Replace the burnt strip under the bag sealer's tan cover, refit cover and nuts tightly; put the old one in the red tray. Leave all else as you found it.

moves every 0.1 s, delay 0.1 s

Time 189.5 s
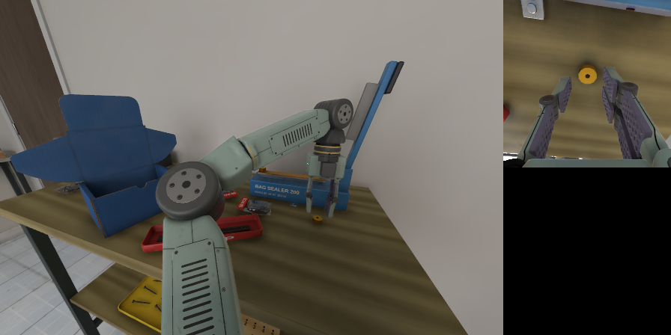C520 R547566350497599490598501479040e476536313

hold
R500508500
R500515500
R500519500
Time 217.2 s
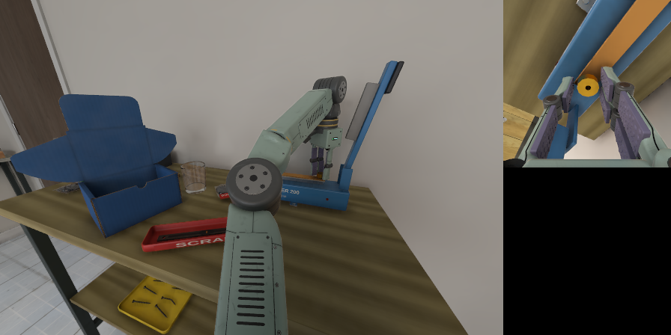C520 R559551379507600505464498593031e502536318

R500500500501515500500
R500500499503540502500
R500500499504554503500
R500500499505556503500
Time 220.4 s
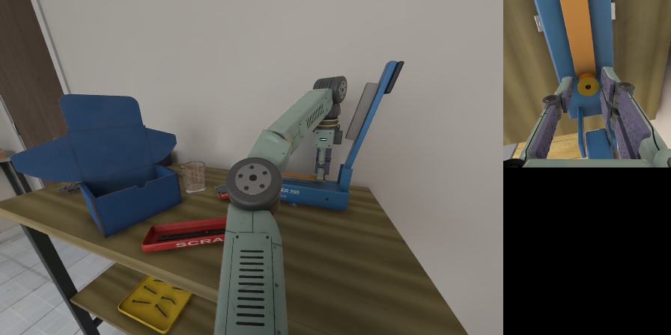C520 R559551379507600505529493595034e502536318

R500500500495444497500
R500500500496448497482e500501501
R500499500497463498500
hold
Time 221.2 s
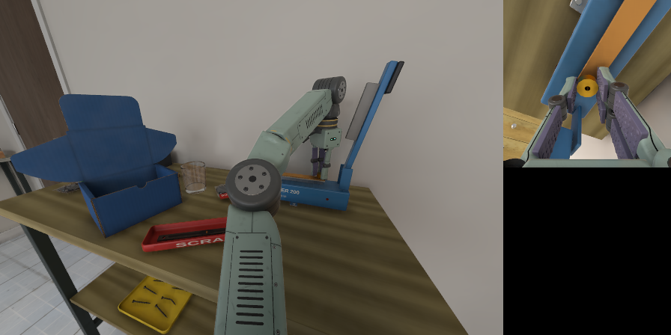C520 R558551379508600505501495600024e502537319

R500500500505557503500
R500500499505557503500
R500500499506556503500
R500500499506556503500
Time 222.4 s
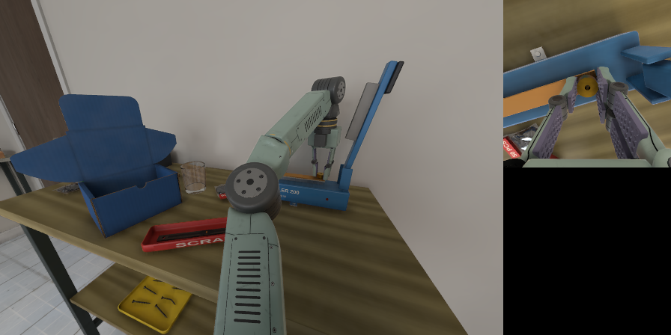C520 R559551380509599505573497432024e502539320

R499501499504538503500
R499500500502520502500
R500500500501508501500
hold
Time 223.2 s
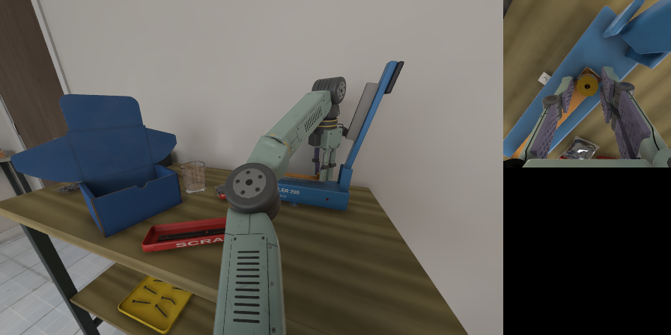C520 R558551380508600506534503406034e502539320

R500500500496455498500
R500500500496445497500
R500500500496445497500
R499500500496444497500
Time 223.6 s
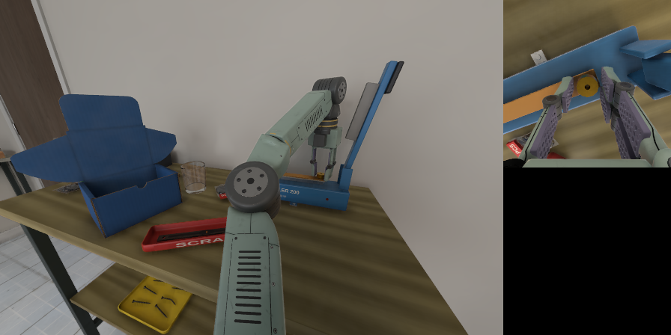C520 R558551380508600506586496450034e502538319

R500500500495444496500
R500500499495444496500
R500500500496445497500
R500499500496444497500
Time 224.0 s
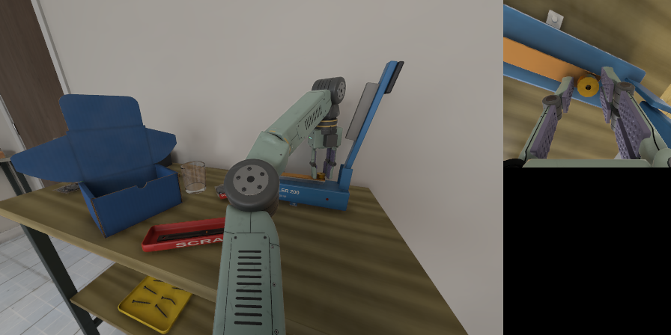C520 R558551379508600506596491527034e501536318

R500500500495444497500e500500500
R500500500495444496500
R500500500495444497500e501502501
R500499499496444497500
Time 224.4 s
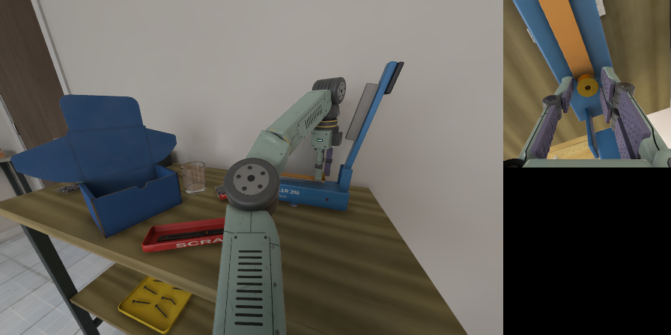C520 R558551379508600506547491588034e501536318

R501500499496444497500e501502501
R500500500495444497500
R500501501495448497482
R500500500497463498500
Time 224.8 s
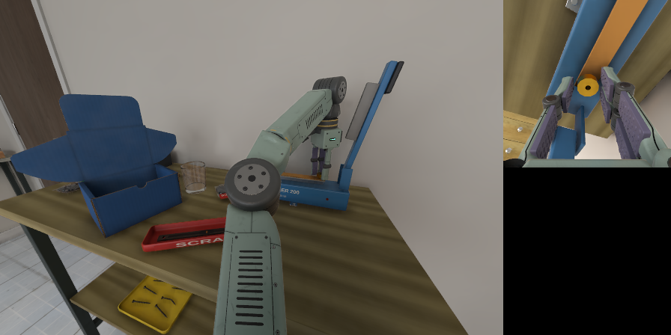C520 R558551379508600505470497595033e502536318

Re499502501
R500500500501515501500
R500500500503540502500
R500500500504553503500
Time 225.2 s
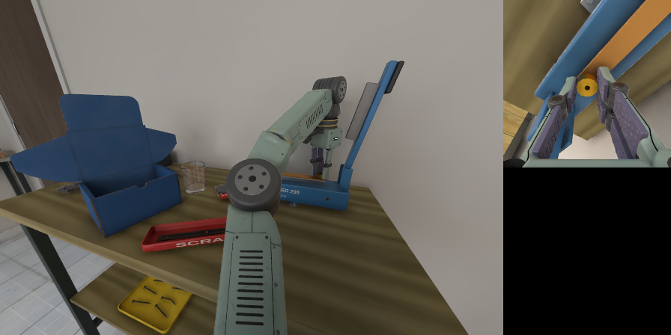C520 R558551379508600505481496598024e502537319

R500500499505556503500
R500500499505556503500
R500500499506555503500
R500500500506556503500
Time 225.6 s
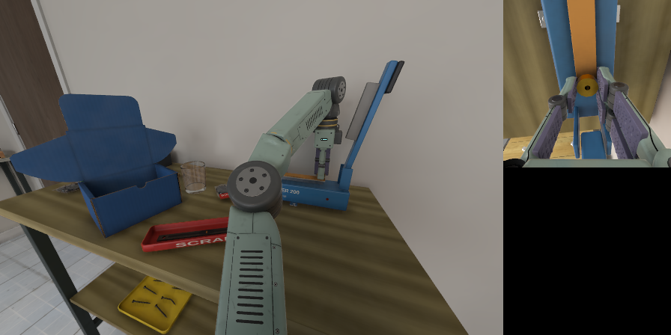C520 R558551379507600504557492582024e503538319

R499500500506555502500
R499500500505557502500
R499500500505557502500e495499499
R499500500506556502500
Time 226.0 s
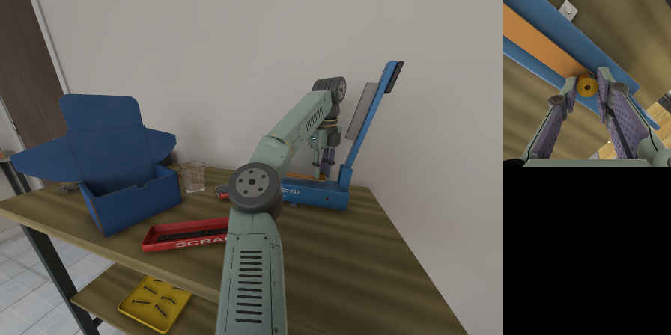C520 R558551380507600505596492526024e503539320

R499500500506556503500
R499500500505556503500
R499500500504556503500e499499500
R499500500505556503500
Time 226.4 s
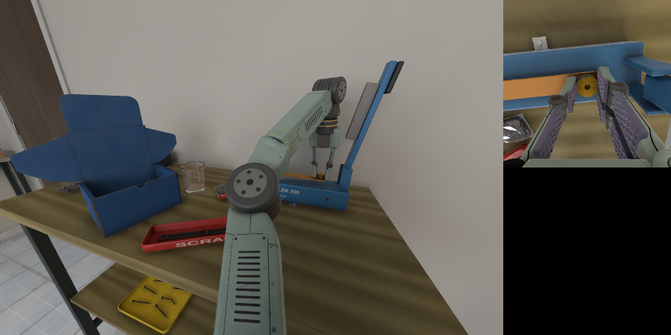C520 R559551380508600505581496442024e502539320

R499500500505555503510
R499500500504539503500
hold
R500500500499486499500
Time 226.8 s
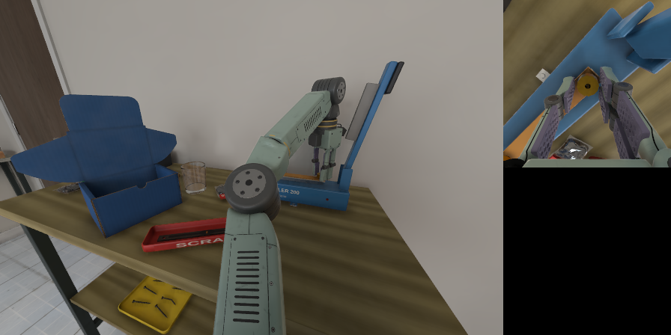C520 R558552380508600506540502408034e502539320

R500500500497460498500
R500500500496447497500
R500500500495444497500
R500500500495445497500
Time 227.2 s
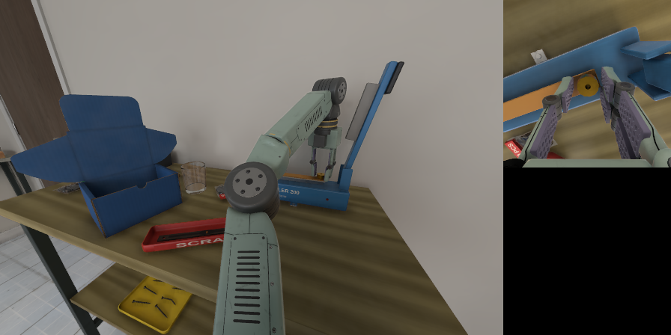C520 R558552380508600506587496450034e501538320

R500500500495444497500
R500500499496444497500
R500500499496445497500
R500500500496445497500
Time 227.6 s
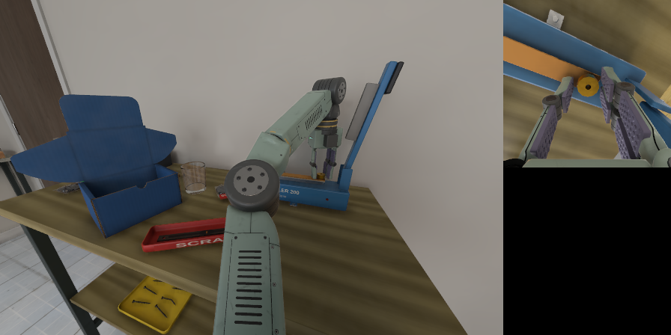C520 R558552379507600506596491528034e501537319

R500500500496444496500e500498500
R500500500496444496500
R500500500495444496500e501501501
R500500500495443497500
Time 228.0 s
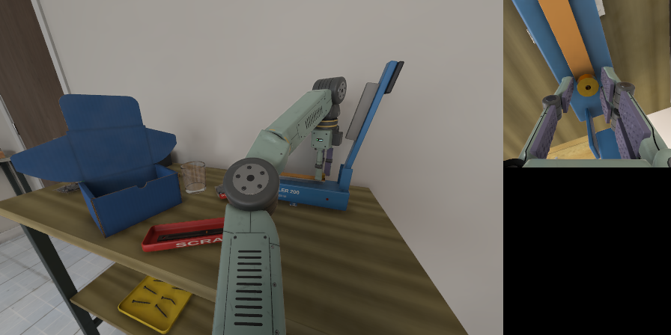C520 R558551379508599506547491588034e501536318

R501500500495444497500e502502501
R500500500495444497500
R500500500496447497482
R500500500497461498500e499500500
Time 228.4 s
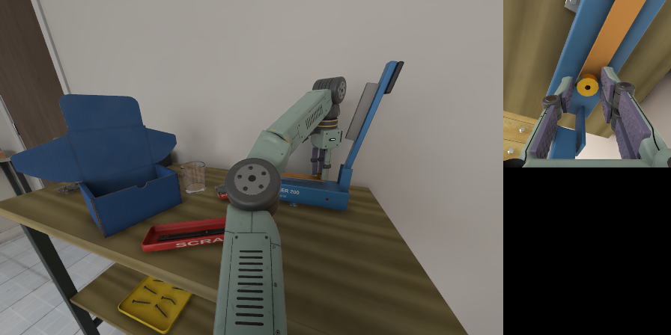C520 R558551379508600505480496598034e502536318

hold
R500501500501515501500
R500501500503540502500
R499501500504553503500
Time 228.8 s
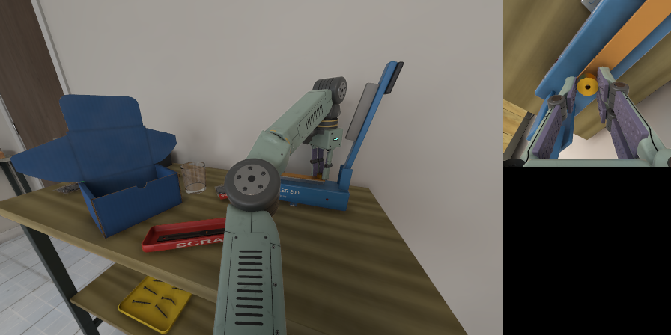C520 R559551379508600505480496598025e501537319

R499501500505557503500
R500501500505558503500
R501501500505558504500
R501501499506557503500
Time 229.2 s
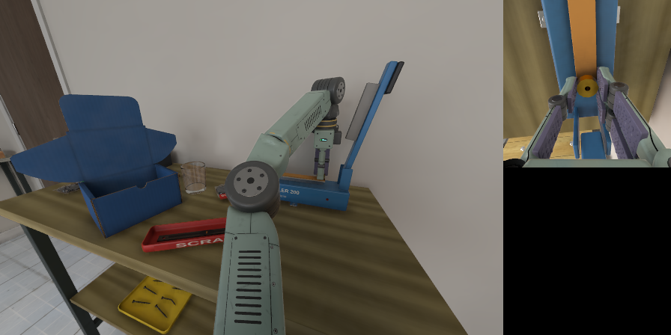C520 R558552380508600505555492583024e502538320

R500501499506558503500
R500501499505558503500
R500501499505558503500
R500501499505559503500e498500499
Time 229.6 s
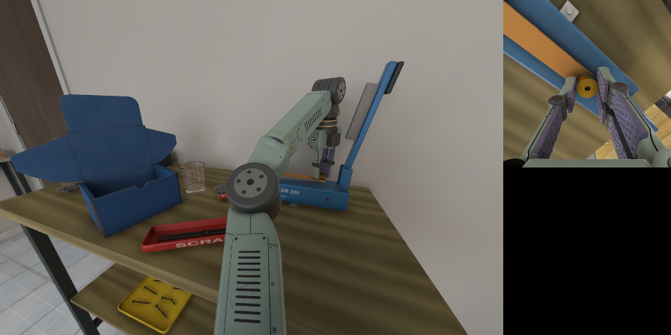C520 R558551380508600506598491519025e502539320

R500501499505559503500
R500501500505558503500
R500501500504557503500e497500500
R499501499504558503500
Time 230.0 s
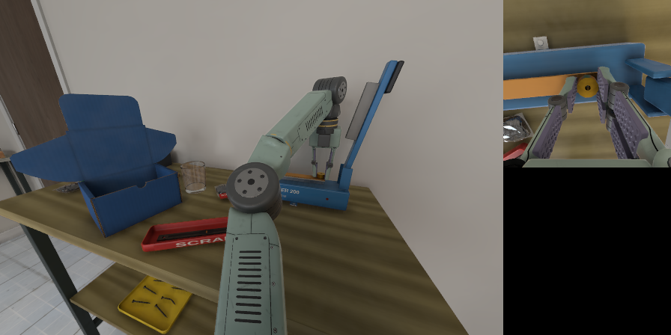C520 R559551380507600506581498441025e502539320

R499500500504554502510
R500500500503538501509
R500500500502522501500
hold
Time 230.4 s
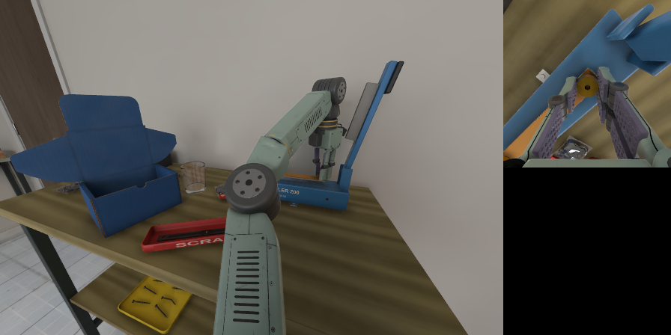C520 R559552380508599506540502408024e501539320

hold
hold
hold
hold
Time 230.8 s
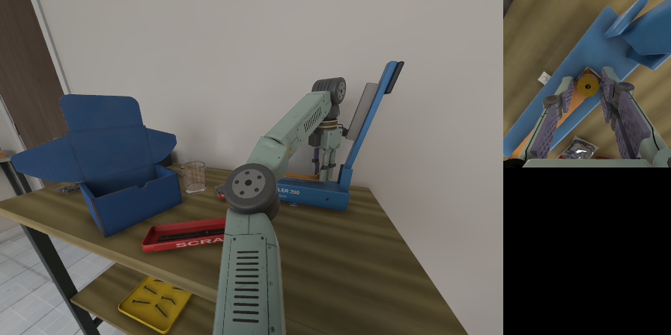C520 R558552380508599506536503407034e501539320

hold
R500500500498479499500
R500500500496456497500
R500500500495445497500
R499500500495445497500
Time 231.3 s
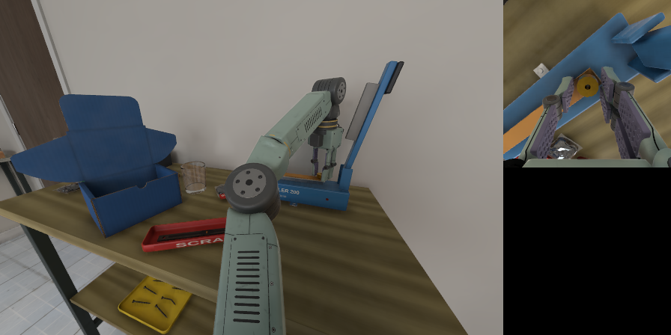C520 R559552380508599506568499427034e502539320

R500500499496444497500
R500500499496444497500
R500500499495444497500
R500500500495444496500
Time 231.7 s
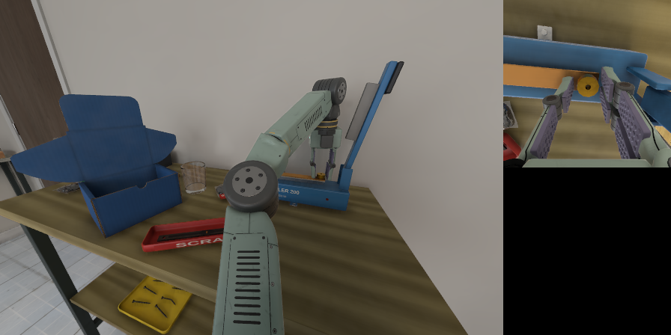C520 R558552379508600506600492498034e501537319

R500500500496444497500
R500499500496443497500
R500500500495444497500e500501500
R500500500495445496500
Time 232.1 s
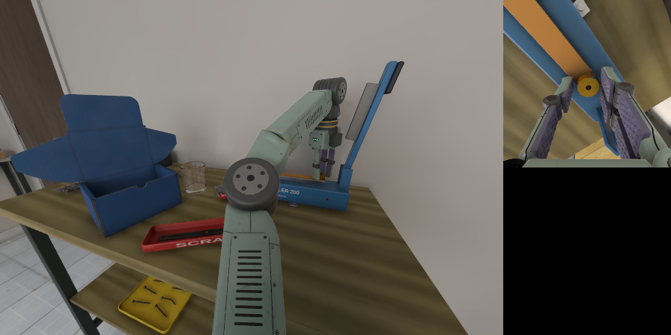C520 R559552379508600506571490570034e501536318

R500501500495445496500e499502501
R500500500496444497500
R500500500496444497500e501501501
R500500500496447497482
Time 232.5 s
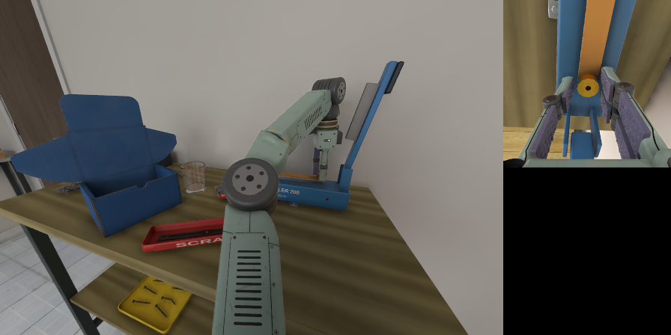C520 R558552379508600506500494600034e501536318

R500500500497462497500
R500500500498484499500
R500500500501513501500
R500500500503536502500
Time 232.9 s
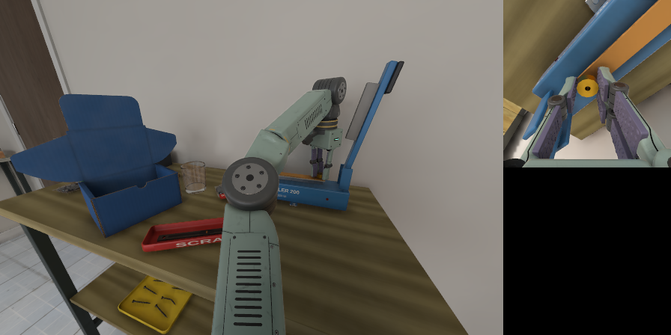C520 R558552379508600506459498591025e501536318

R500500500504549503500
R501500500504552503500
R501500500505553503500
R499500500505552503500
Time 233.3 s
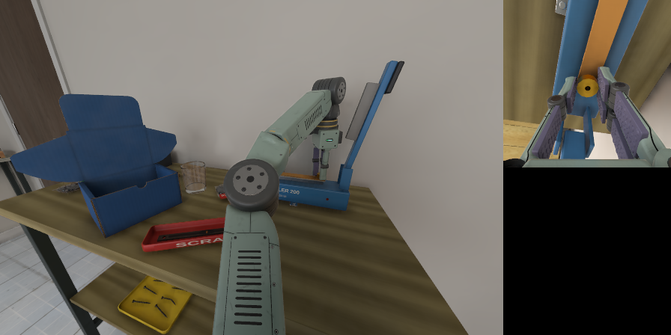C520 R558552379508600505524493597025e501537319

R500500500505553503500
R501500499505552503500
R500500499505552503500
R499499500505553502500
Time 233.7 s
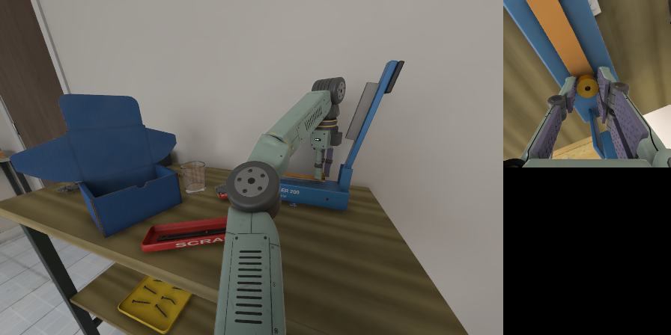C520 R558552379507600505582491556025e502539320

R500499500505553502500
R500498499505553502500
R499498498505553502500e496499499
R499498500505553502500
